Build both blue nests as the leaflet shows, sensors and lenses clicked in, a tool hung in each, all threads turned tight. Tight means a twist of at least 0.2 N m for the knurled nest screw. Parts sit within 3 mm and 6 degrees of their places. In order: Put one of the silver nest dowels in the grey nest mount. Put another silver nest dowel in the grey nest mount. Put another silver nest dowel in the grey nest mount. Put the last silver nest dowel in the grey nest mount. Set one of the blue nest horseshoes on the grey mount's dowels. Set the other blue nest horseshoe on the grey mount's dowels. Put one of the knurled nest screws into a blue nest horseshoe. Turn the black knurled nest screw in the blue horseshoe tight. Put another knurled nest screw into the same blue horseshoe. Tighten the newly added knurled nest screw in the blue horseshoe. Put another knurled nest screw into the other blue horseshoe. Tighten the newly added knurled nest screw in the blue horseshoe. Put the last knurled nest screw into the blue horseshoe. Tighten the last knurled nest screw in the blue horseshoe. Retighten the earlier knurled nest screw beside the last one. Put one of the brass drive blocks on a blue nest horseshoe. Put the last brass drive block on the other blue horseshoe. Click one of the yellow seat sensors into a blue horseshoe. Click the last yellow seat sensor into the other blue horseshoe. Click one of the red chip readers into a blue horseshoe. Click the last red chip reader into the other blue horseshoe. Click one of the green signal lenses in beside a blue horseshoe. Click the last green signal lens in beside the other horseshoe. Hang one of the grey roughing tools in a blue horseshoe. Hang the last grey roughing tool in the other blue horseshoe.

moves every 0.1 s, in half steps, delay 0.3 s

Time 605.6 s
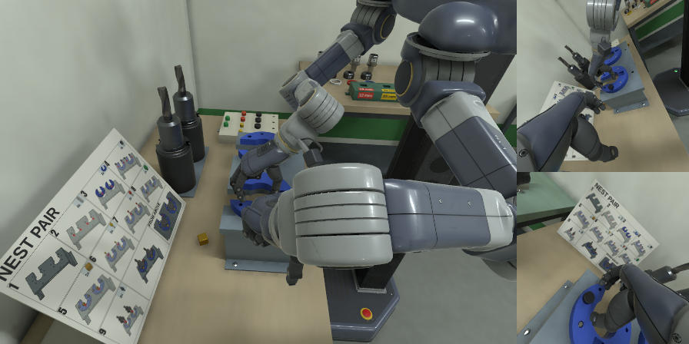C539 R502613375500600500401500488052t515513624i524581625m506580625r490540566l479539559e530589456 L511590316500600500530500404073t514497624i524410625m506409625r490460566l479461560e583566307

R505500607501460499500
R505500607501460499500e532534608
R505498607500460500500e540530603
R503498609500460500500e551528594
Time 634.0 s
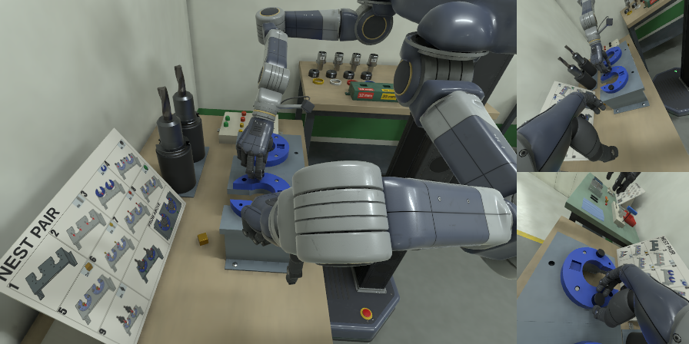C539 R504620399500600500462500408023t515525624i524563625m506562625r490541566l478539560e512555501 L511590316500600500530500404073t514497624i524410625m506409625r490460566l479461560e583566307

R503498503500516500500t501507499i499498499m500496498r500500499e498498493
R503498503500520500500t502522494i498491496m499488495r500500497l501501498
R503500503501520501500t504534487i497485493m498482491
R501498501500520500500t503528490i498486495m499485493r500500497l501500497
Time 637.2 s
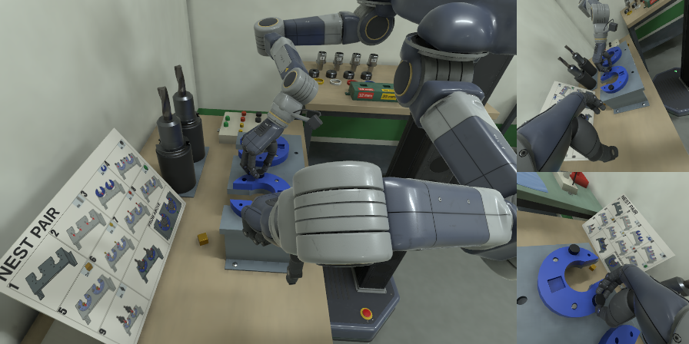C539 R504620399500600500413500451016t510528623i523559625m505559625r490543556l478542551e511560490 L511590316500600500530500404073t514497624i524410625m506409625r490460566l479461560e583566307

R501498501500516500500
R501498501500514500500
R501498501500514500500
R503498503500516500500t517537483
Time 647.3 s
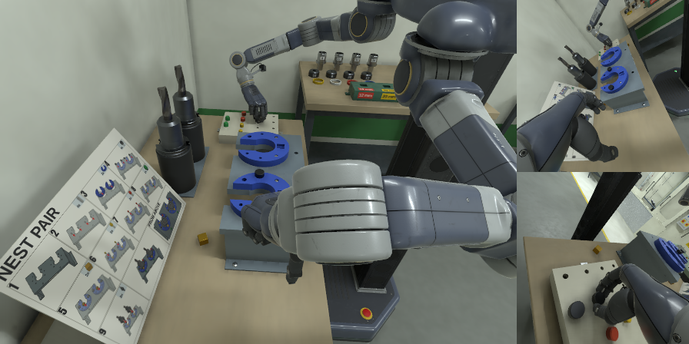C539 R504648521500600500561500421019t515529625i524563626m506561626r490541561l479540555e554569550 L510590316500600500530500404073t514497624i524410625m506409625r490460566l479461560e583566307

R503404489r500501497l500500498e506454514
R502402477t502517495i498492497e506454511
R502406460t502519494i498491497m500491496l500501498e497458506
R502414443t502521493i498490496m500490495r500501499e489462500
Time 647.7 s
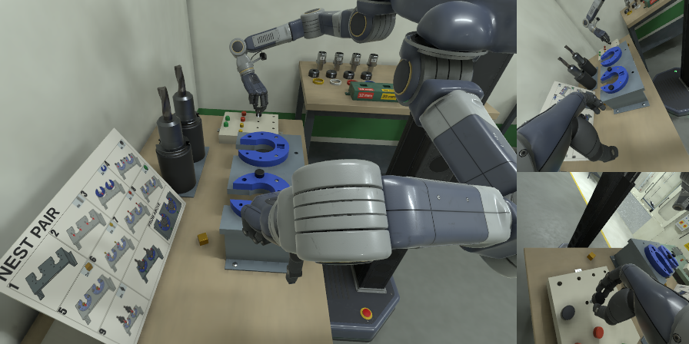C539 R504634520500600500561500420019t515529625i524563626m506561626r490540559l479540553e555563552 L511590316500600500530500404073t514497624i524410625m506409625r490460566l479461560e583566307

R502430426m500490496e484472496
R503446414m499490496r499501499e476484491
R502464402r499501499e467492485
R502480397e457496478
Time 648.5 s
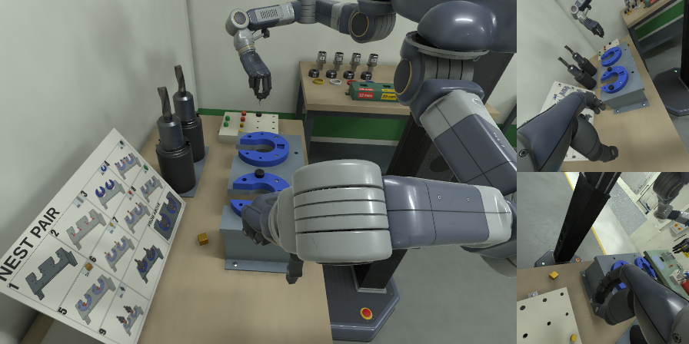C539 R504607488500600500561500421018t515529624i524563625m506561625r490543556l478541551e548551550 L511590316500600500530500404073t514497624i524410625m506409625r490460566l479461560e583566307

R502500397e443504450
R502500397e442504444
R504500398e445498442
R504498398e446500434
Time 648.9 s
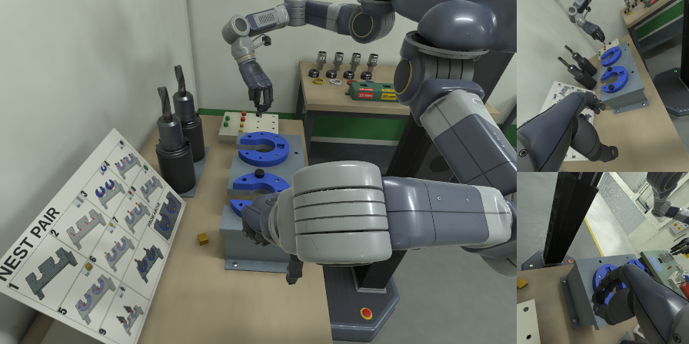C539 R505607464500600500561500421018t515529624i524563625m506561625r490543556l478541551e536551542 L511590316500600500530500404073t514497624i524410625m506409625r490460566l479461560e583566307

R502496397e449500429
R504500398e452502420
R503500405e459500422
R503502416
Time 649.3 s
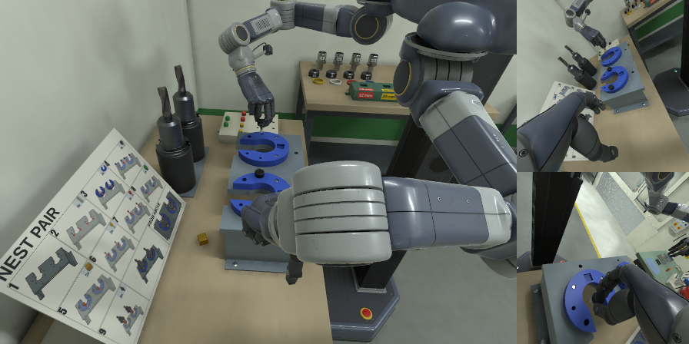C539 R505607440500600500561500421018t515529624i524563625m506561625r490543556l478541551e523551528 L510590316500600500530500404073t514497624i524410625m506409625r490460566l479461560e583566307

R503514450
R503520483
R503514500
hold
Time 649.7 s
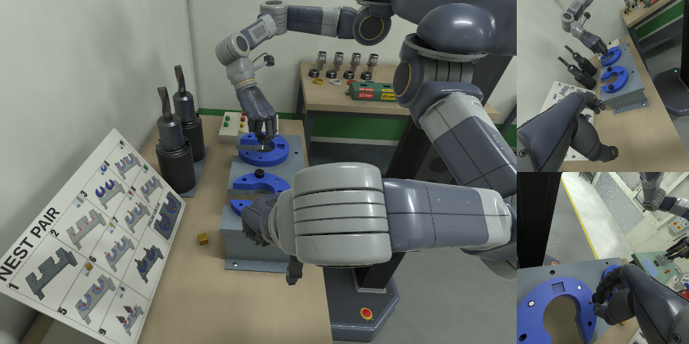C539 R505608420500600500561500421018t515529624i524563625m506561625r490543556l478541551e515551511 L510590316500600500530500404073t514497624i524410625m506409625r490460566l479461560e583566307

hold
hold
hold
Rt500520494
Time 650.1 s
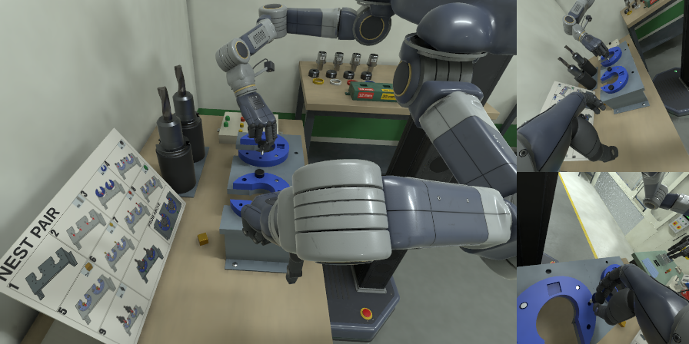C539 R505611419500600500561500421018t515529624i524563625m506561625r490543556l478541551e514553509 L511590316500600500530500404073t514497624i524410625m506409625r490460566l479461560e583566307

hold
hold
hold
hold
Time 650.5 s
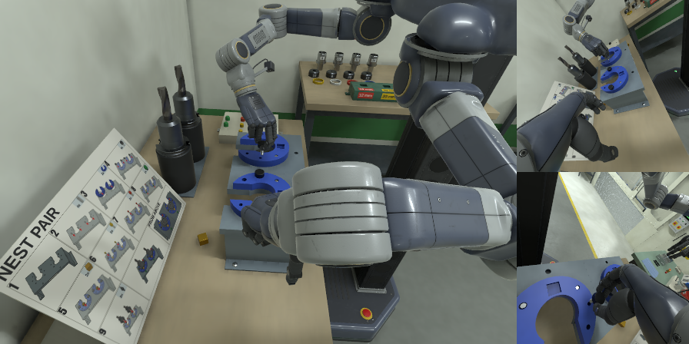C539 R505611419500600500561500421018t515529624i524563625m506561625r490543556l478541551e514553509 L510590316500600500530500404073t514497624i524410625m506409625r490460566l479461560e583566307

hold
R503498503
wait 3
R500506503499500501500
R499512501499500504500
R499514501
R501512501499500501500
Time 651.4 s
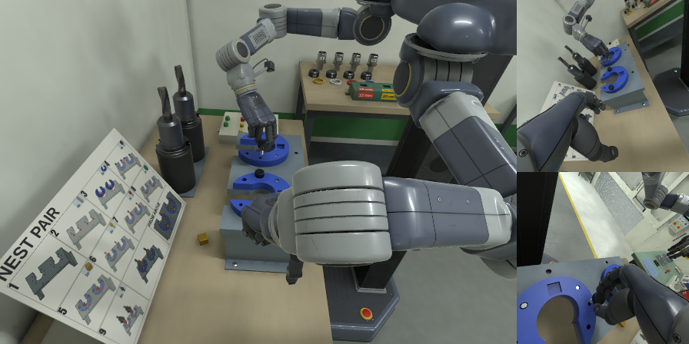C539 R505611419500600500561500421018t515529624i524563625m506561625r490543556l478541551e514554510 L511590316500600500530500404073t514497624i524410625m506409625r490460566l479461560e583566307

R501512501
R501510501
R501506501e499498496
hold
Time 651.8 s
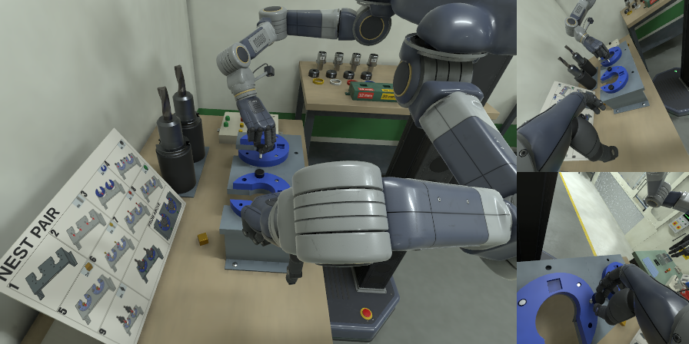C539 R505615419498600499561500421018t515529624i524563625m506561625r490543556l478541551e514556510 L510590316500600500530500404073t514497624i524410625m506409625r490460566l479461560e583566307

hold
hold
R503506503
R503516503
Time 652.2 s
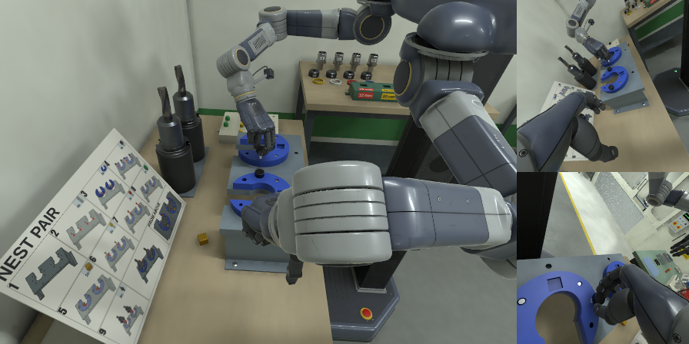C539 R505615419498600499561500420018t515529624i524563625m506561625r490543556l478541551e514555510 L510590316500600500530500404073t514497624i524410625m506409625r490460566l479461560e583566307

R503520503
R501516501500502500500
R501508501500514500500
R501502501499530501500e506490520
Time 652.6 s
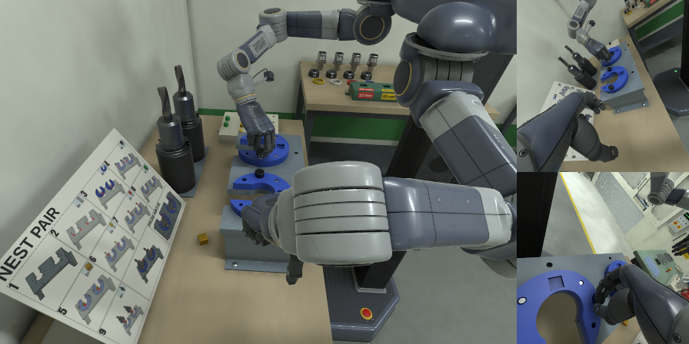C539 R505619419498600499561500420018t515529624i524563625m506561625r490543556l478541551e515557509 L510590316500600500530500404073t514497624i524410625m506409625r490460566l479461560e583566307

R500502503499548501500t502520493
R500502503500562500500
R500502503500568500500e510460530
R500502503501568501500
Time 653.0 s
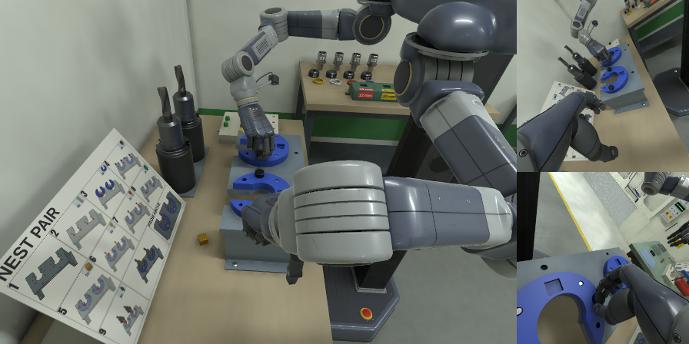C539 R505619419498600499542500409018t514529624i524563625m506561625r490543556l478541551e516556514 L511590316500600500530500404073t514497624i524410625m506409625r490460566l479461560e583566307

R500504503500562500500e500432500
R500504503499554501500
R501502504500548500500e498460490
R501502504500542500500e499498496
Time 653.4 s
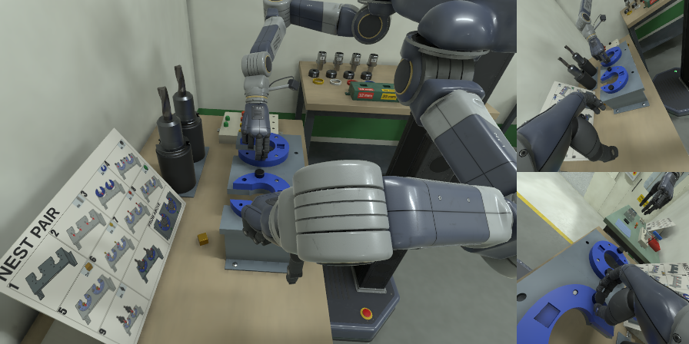C539 R505620419498600501494501400018t515529624i524563625m506560625r490543556l478541551e517544518 L511590316500600500530500404073t514497624i524410625m506409625r490460566l479461560e583566307

R500502503500532500500
R501502501499518501500
hold
hold
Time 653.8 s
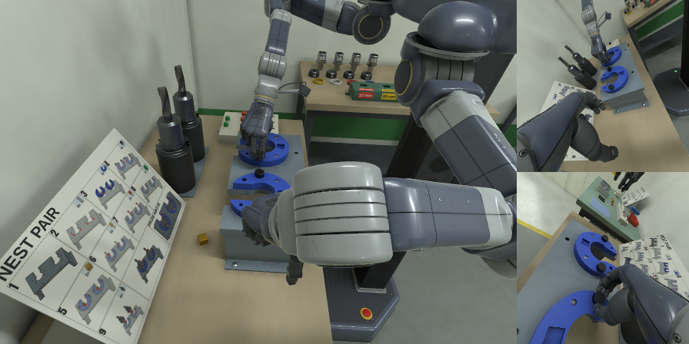C539 R505620419498600501466501406018t514529624i524563625m506560625r490543556l478541551e517539516 L510590316500600500530500404073t514497624i524410625m506409625r490460566l479461560e583566307

Rt502518495i498492498m500492497
Rt501508498i499497499m500497499
Rt500499500i500501500m500501500
Rt500498500i500502500m500502500
Rt500498500i500503500m500503500
Rt500497500i500504500m500504500
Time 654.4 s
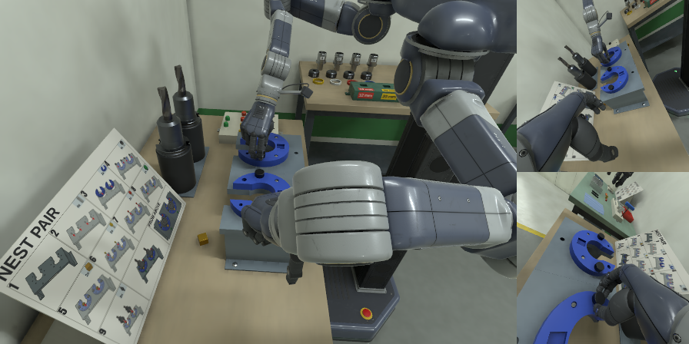C539 R505620419497600501462500408019t515528624i523563625m506561625r490543556l478541551e517540517 L511590316500600500530500404073t514497624i524410625m506409625r490460566l479461560e583566307

R503500503t500494500i500506500m500509500r500500503l500500502
Rt501495500r500499504l500499503
Rt501498500r501497505l501498506
Rr500498506l501498505
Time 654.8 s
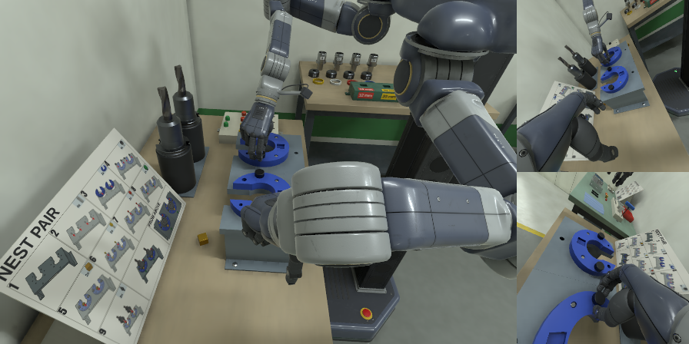C539 R504620419497600501462500408026t514525624i524567625m506564625r490543556l478541551e517540517 L510590316500600500530500404073t514497624i524410625m506409625r490460566l479461560e583566307

Rt500501500r500500504l500500503
Rr500501503l500500502
Rr500500502l500500502
R496498504500500497500
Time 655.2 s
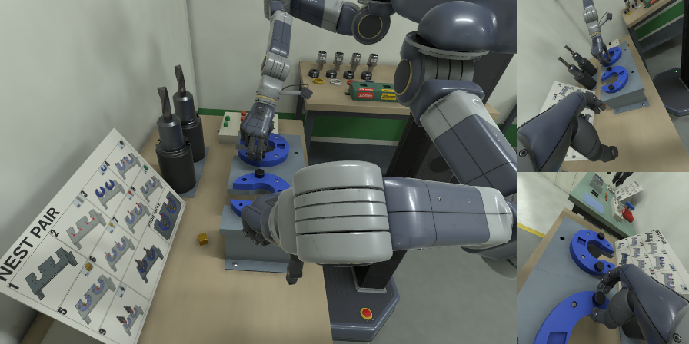C539 R504620419497600501462500408035t515522624i523571625m506571625r490540563l479539557e517540517 L511590316500600500530500404073t514497624i524410625m506409625r490460566l479461560e583566307

R487498510499500496500
R476498499497500497500r500500501e499494496
R471498481e490498476
R508500469e487502473
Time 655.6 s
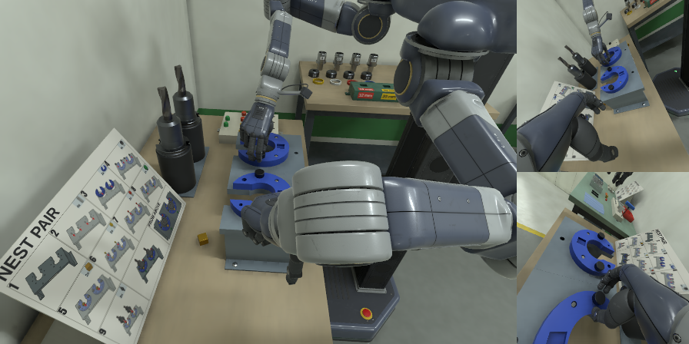C539 R503620420499600501462500408034t515522624i523571625m506571625r490540565l478539559e517540517 L511590316500600500530500404073t514497624i524410625m506409625r490460566l479461560e583566307

R555500469e488504472
R569498503
R560498544t513506501
R503498561
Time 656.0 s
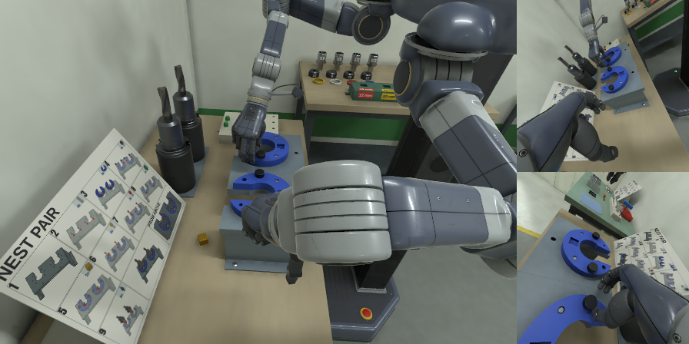C539 R501620416499600501461500408037t508519624i523571625m506571625r490540566l478539559e515539512 L510590316500600500530500404073t514497624i524410625m506409625r490460566l479461560e583566307

R450500546t501502500
R434502505t499500500m500491498e494482483
R448504464m500491498e477496452
R503500445i499496500m500498500e475504448
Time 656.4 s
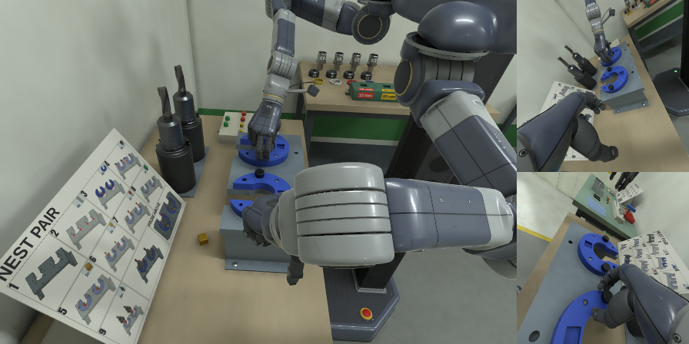C539 R508620422500600499462499407039t516522625i524572625m507580627r490540566l478539559e519538520 L511590316500600500530500405073t514497624i524410625m506409625r490460566l479461560e583566307

R556496457i500499500m500501500e484504462
R569496500e502500507
R559496543t510507500i500501500e519498541
R501498559
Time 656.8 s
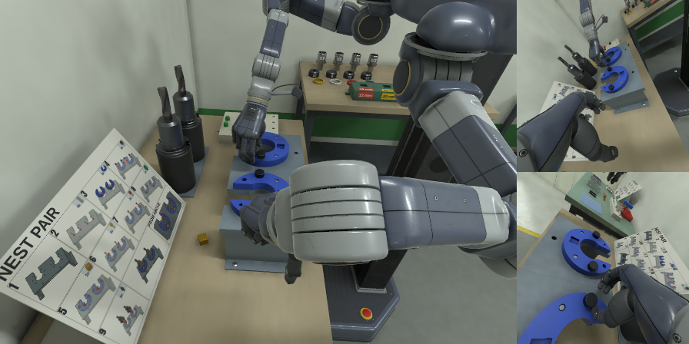C539 R501620416500600501461500408036t509519624i523571625m506570625r490540566l478539559e515537512 L510590316500600500529500404073t514497624i524410625m506409625r490460566l479461560e583566307

R449500548t501501500
R431504508m499492498
R446504464i498495500m499490498e476504450
R503498445i499496500m500498500e475502442
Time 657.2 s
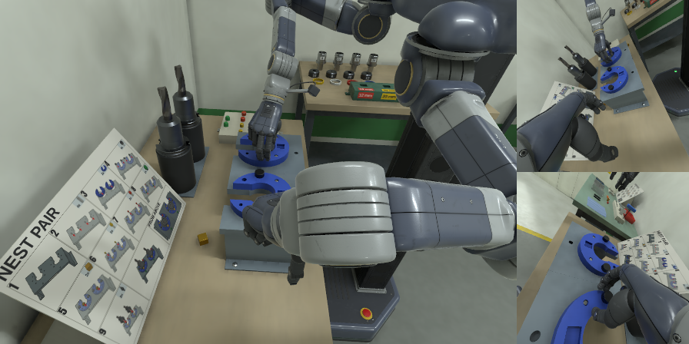C539 R510619422500600499462499407038t515522624i523571625m508578627r490540566l478539559e518536518 L511589316500600500530500405073t514497624i524410625m506409625r490460566l479461560e583566307

R556496457i500499500
R569496500
R559496543t510506500m500501500
R501498559t504505500e525478546
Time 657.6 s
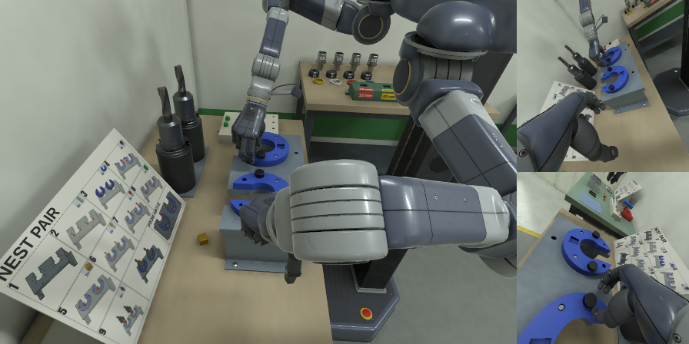C539 R501620416500600501461501408036t509520624i523571626m506570625r490540566l478539559e515535511 L510590316500600500529500404073t514497624i524410625m506409625r490460566l479461560e583566308

R450500546t501501500
R432504507t499500500m498492498
R446504464m499490498e478500451
R503500445i499496500m500498500
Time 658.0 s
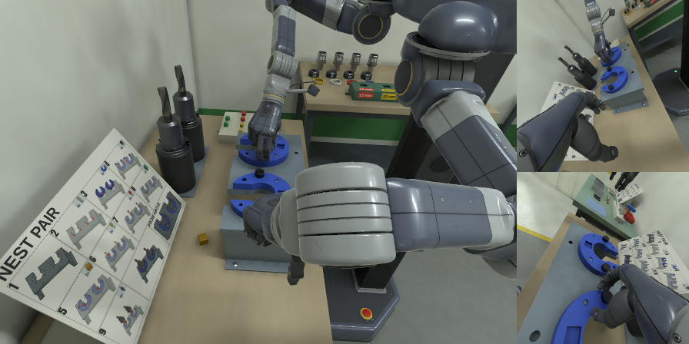C539 R510619422500600499462499407038t516522624i523571625m508578627r490540566l478539559e518534517 L511590316500600500530500405073t514497624i524410625m506409625r490460566l479461560e583566307

R556496457i500499500
R569496500m500502501
R559496543t511506500m500501500
R501498559500500500500t505505500e523474545
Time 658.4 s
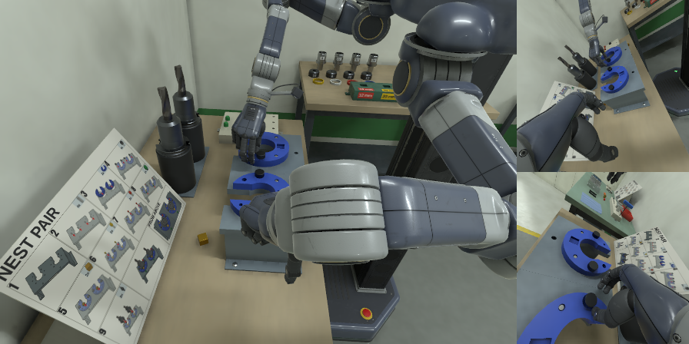C539 R502620416500600501461501408037t508519624i524571626m506570625r490540566l478539559e515532509 L510590316500600500529500404073t514497624i524410625m506409625r490460566l479461560e583566307

R450500549t501502500e517458514
R441502535501502501500m499492498e508470500
R466502523t499500500m499490498
Ri498490499m500498500
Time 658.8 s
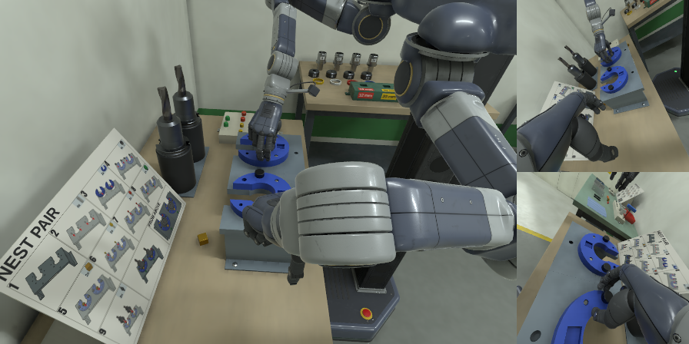C539 R508620422500600499463499407039t516522624i524572626m508581627r490540566l478539559e519529516 L511589316500600500530500405073t514497624i524410625m506409625r490460566l479461560e583566307

Ri499491499
R506498500i499491498m500501500
R495500473m500501500
R483500442i499492498
